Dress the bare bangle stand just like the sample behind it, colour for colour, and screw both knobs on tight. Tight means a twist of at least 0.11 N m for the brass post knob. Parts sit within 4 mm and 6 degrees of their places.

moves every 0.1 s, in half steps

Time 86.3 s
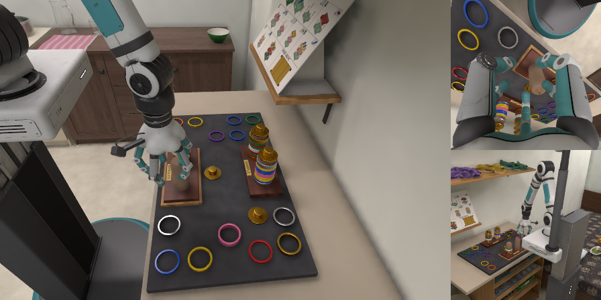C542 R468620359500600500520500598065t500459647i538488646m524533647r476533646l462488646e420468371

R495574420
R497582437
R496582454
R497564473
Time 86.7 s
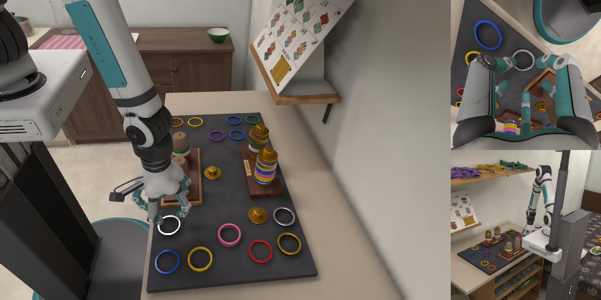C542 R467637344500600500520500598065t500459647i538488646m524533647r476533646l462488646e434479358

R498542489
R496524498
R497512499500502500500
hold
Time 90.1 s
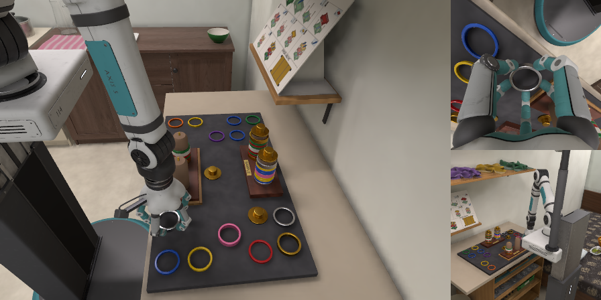C542 R467645344500600500521500598054t500465646i533489646m520528646r479529646l466488646e441486355

R502426528
R502412539
R505410552
R506414560
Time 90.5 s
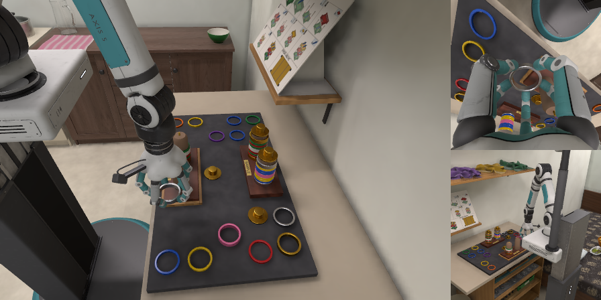C542 R468627354500600499521501598054t500465646i533489646m520528646r479529646l466488646e429473365

R507424569
R509436575
R509460575
R509486568
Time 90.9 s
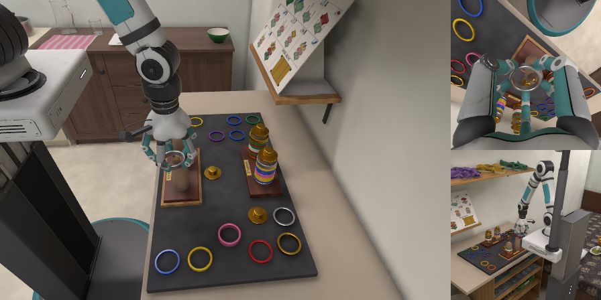C542 R470615370500600499521501598054t500465646i533489646m520528646r479529646l466488646e418466376

R508502548502502499500
R503508527
R501508512
R499506506
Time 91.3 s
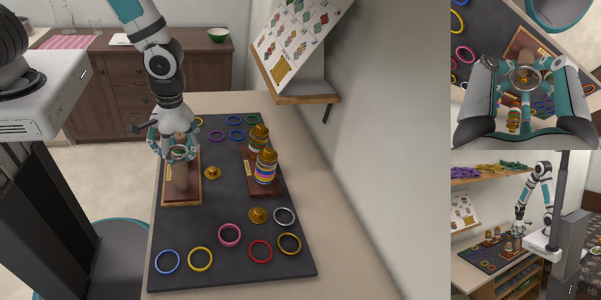C542 R472617376500600499522500598054t500465646i533489646m520528646r479529646l466488646e419466379

hold
hold
hold
R499514498
R499530498
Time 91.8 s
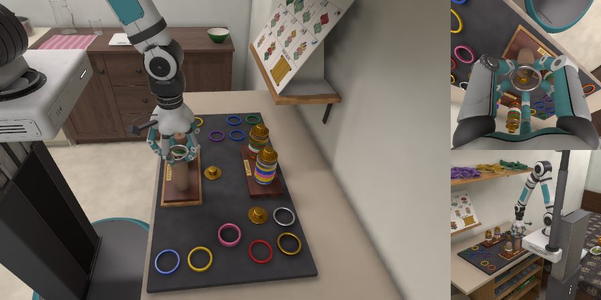C542 R472618376500600500522500598054t500465646i533489646m520528646r479529646l466488646e421467379

R499540498
R499546498
R497558499
R497568499
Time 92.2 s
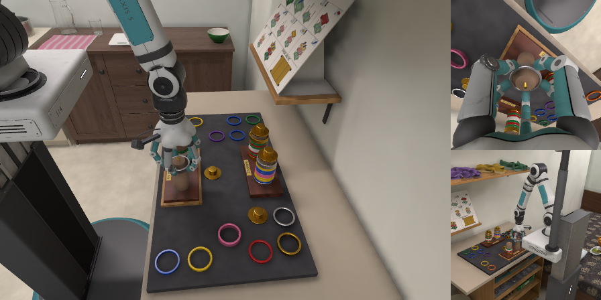C542 R472629376500600500522500598054t500465646i533489646m520528646r479529646l466488646e431473378

R497566499
R499558498500500500500t500503499i496501499m498497499r502497499l504503499
R498540497t500501500i499500500m499499500r501499500l501501500
R496522498t500499500i501500500m500501500r500501500l499500500
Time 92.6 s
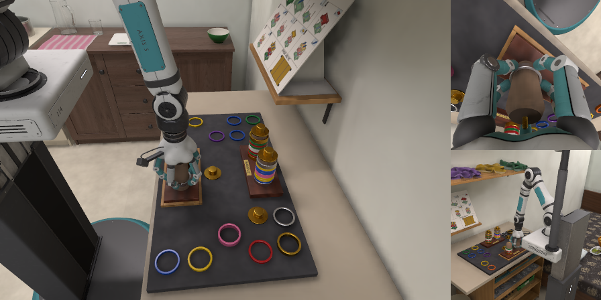C542 R472642376500600500522500598055t500465646i533489646m521529646r478529647l466489646e443482378

hold
R497500499t500499500i501500500m501501500r499501500l499499500
Rt500499500i501500500l499499500
Rt500497500i503499500m502502500r498502500l497499500
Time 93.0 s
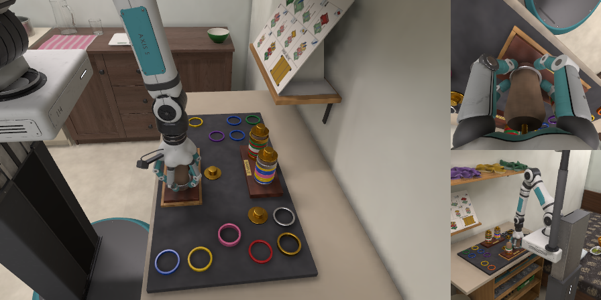C542 R471644376500600500522500598058t500464646i535488646m522530646r478531647l465488647e443483378

Rt500497500m502502500
Rt500497500i503499500m502503500
R499496498t500498500r499501500
R499478498l499500500
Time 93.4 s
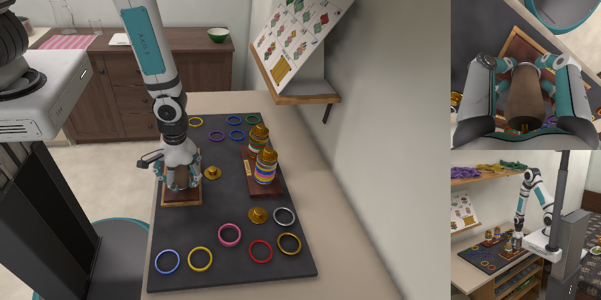C542 R472643376500600500522500598064t500460646i538487646m524532647r476532647l462487647e443483378

R499456498t500499500i501500500
R497428499
R497406495
R497404478
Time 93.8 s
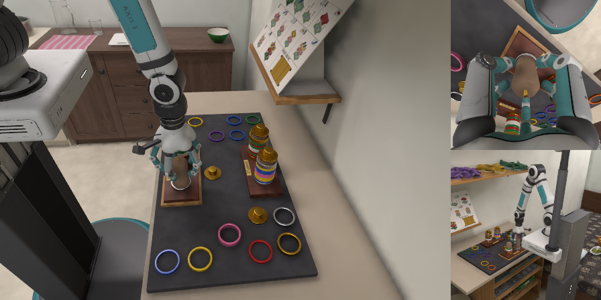C542 R472629376501600500522500598065t500459646i539487646m524533647r476533647l461487647e430472378

R496420454
R497452423
R497484401
R497510394
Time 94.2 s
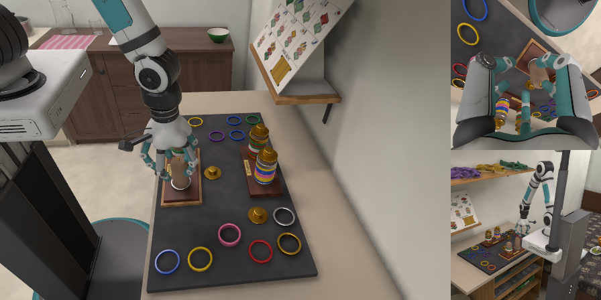C542 R471617361501600500522500598065t500459646i539487646m524533647r476533647l461487647e420467372

R495526395
R495536398
R495546402
R496554407
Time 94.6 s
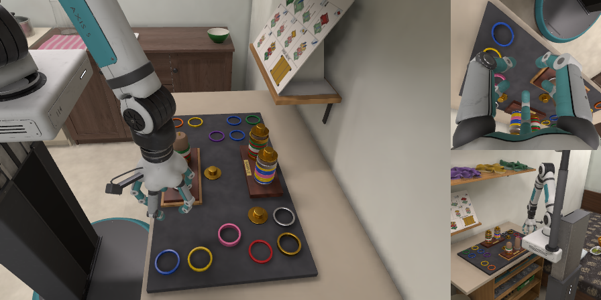C542 R470625339500600501522499598065t500459646i539487646m524533647r476533647l461487647e426473360

R496560414
R495566427
R496564443
R496548464
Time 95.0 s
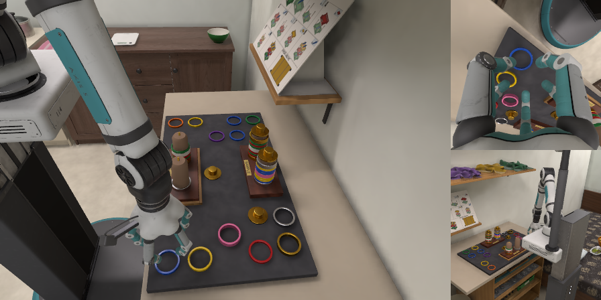C542 R470639322500600501522499598065t500459646i539487646m524533647r476533647l461487647e434484346

R496530483
R498516494
R498510497
hold
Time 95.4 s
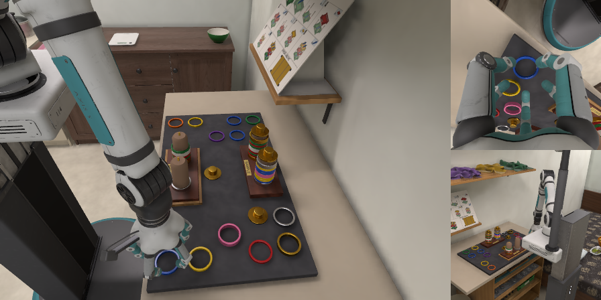C542 R470644319500600500522500598065t500459646i539487646m524533647r476533647l461487647e436488343

hold
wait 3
R499498503
hold
hold
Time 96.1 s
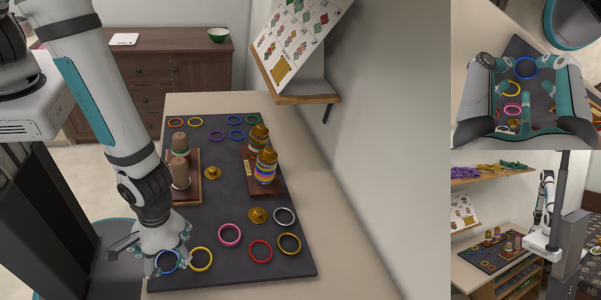C542 R470644320500600500522500598065t500459646i539487646m524533647r476533647l461487647e436488343

hold
R497514502
R497530502t500501500i499500500m499499500r502498500l501501500
R498532501i498501500m499498500r502498499l502501500
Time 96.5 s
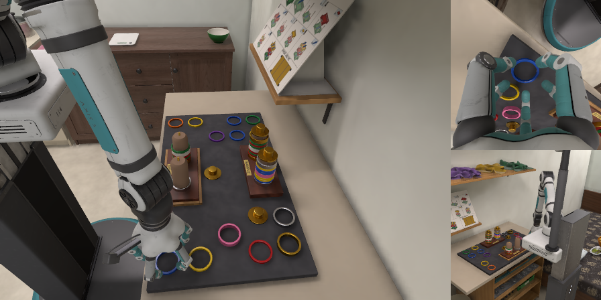C542 R470648320500600500522500598064t500460646i538487646m524533647r476532647l462487647e438490342

R499526498t500502500i497501499m498497499r503497499l503501499
R497522499t500502500i498501500m499498500r501499500l502501500
R498518501i497501499m498498499r502497499l503501499
R498510501i500500501m500500501r500500501l500500501
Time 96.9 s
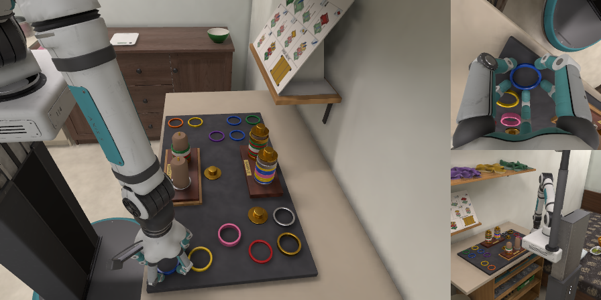C542 R470653320500600500522500598059t500462646i536488646m522530646r478530646l464488646e441494340

hold
Rt500503501i498501501m499498501r501498501l502501501
Rt500504500i496501500m497497500r503496500l504501500
Rt500505500i495501500m497496500l505502500
Rt500501500i495502500m497495500r501499500l506502500
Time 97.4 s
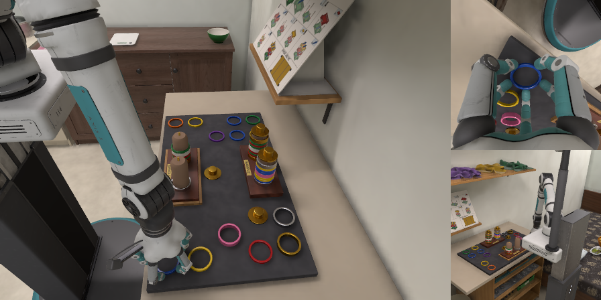C542 R470653320500600500522500598055t500464647i535489647m521529647r479529647l466489647e441494340

Rt500503499i496501499m499498499r503496499l504501499
hold
Rr502496498
Rm498498499
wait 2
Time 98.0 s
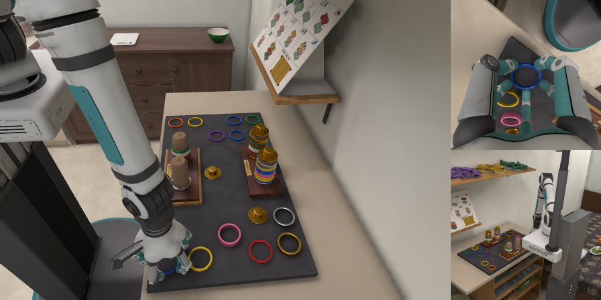C542 R470653320500600500522500598055t500465647i535489647m521529647r480529647l466489647e441494340

hold
R498500501
R498496501
R498492501
R497482499
R498474504
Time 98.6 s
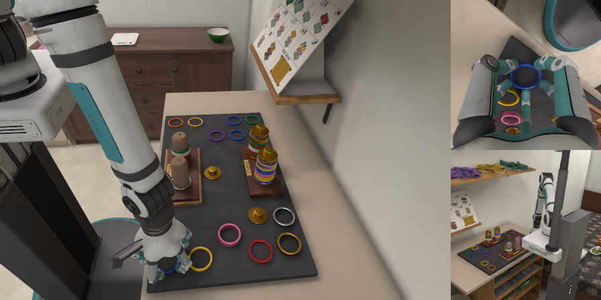C542 R470651320500600500522500598055t500465647i535489647m521529647r479529647l466489647e440493341

R499466520500502500500
R499456539
R501442559
R499432575
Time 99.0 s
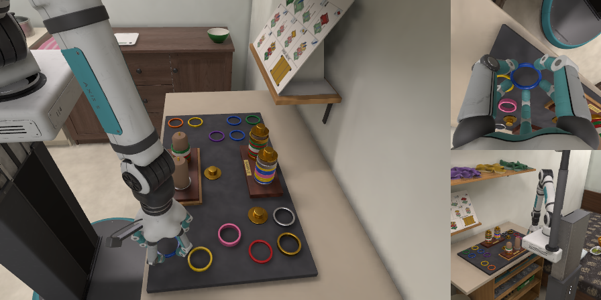C542 R470641328500600500523500597054t500465647i535489647m521529647r479529647l466489647e436485348

R501428581
R501430581501502502500
R500434584
R501438588502502499500
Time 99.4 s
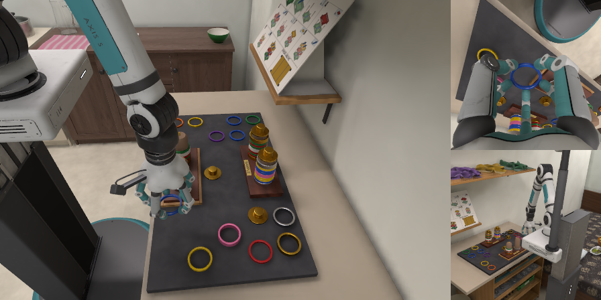C542 R471626346500600499524501597054t500465647i535489647m521529647r479529647l466489647e427473363

R501444593
R502454594
R503472592
R502488583503502501500
